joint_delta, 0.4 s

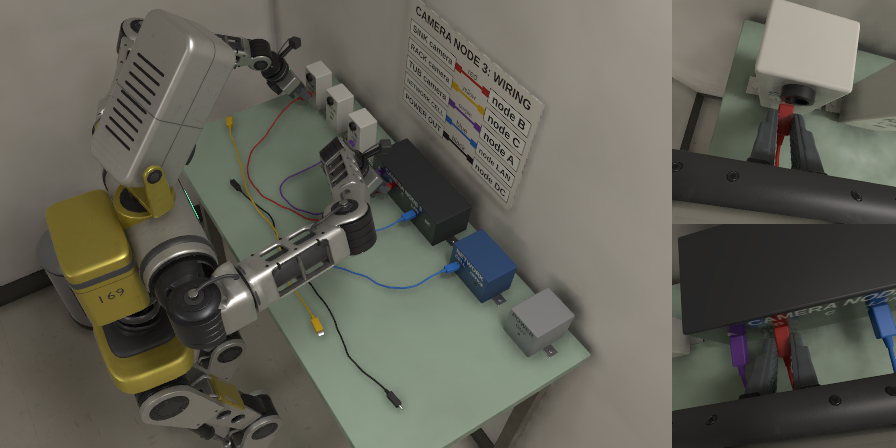R joints 91 -6 -112 67 -119 61 85, 569 86 52, 60 4 -80, 6 -100 0, 15. L joints 100 71 -121 83 82 -36 -156, 547 474 52, 57 4 -82, 7 -100 0, 15. Torso joints 414. Base. Camera -14 -808 1222, 29 56 -78, 89 -45 1

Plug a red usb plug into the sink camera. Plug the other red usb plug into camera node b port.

R504507496520477498525511 L501513502519471512523514 B501500499
